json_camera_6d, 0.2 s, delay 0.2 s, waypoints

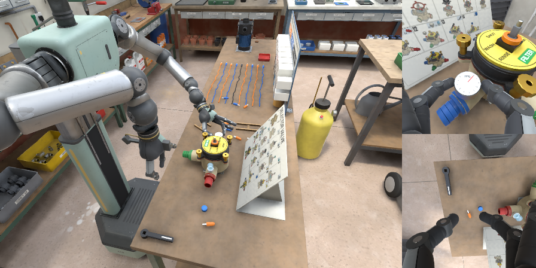R -138 116 745, 6 75 65, 21 -65 73, 32, tips 0 -26 145, 23 98 133, 0 24 147, -23 103 129. L 83 4 1125, 46 85 -27, -86 35 -37, 40, tips 0 29 145, 23 -101 131, 0 -29 147, -23 -100 131. Base. Camera 857, -5 -76 -65
{"right": {"position": [-0.138, 0.116, 0.745], "rotation": [-0.975, -0.097, 0.200, 0.214, -0.650, 0.730], "gripper": 0.032, "thumb": [0.000, -0.026, 0.145], "index": [0.023, 0.098, 0.133], "middle": [0.000, 0.024, 0.147], "ring": [-0.023, 0.103, 0.129]}, "left": {"position": [0.083, 0.004, 1.125], "rotation": [0.223, -0.400, -0.889, -0.860, 0.349, -0.373], "gripper": 0.040, "thumb": [0.000, 0.029, 0.145], "index": [0.023, -0.101, 0.131], "middle": [0.000, -0.029, 0.147], "ring": [-0.023, -0.100, 0.131]}, "base": [0.000, 0.000, 0.000]}

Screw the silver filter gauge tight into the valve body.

{"right": {"position": [-0.138, 0.116, 0.744], "rotation": [-0.975, -0.095, 0.203, 0.215, -0.648, 0.731], "gripper": 0.032, "thumb": [0.000, -0.025, 0.145], "index": [0.023, 0.103, 0.129], "middle": [0.000, 0.024, 0.147], "ring": [-0.023, 0.101, 0.130]}, "left": {"position": [0.086, 0.005, 1.126], "rotation": [0.020, -0.351, -0.936, -0.992, 0.112, -0.063], "gripper": 0.022, "thumb": [0.000, 0.018, 0.142], "index": [0.023, -0.090, 0.139], "middle": [0.000, -0.010, 0.141], "ring": [-0.023, -0.091, 0.139]}, "base": [0.000, 0.000, 0.000]}
